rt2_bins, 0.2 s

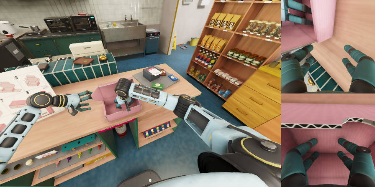R 545 -56 884, 34 3 -94, -9 100 0, 46, tips 18 -32 131, 19 30 131, -19 31 131, -19 -31 131. L 579 134 944, 33 -67 -67, -7 69 -72, 70, tips 18 44 131, 19 -42 131, -19 -45 131, -19 45 131. Base. Head -20 45. Camera 127 -26 1386, 67 -24 -71, -34 -94 0

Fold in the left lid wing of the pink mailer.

0 128 128 128 128 128 128 145 128 128 128 128 128 128 128 128 128 128 128 128 120 119 136 128 135 128 90 128 128 128 128 128 128 128 128 128 128 128 128 128 128 128 128 128
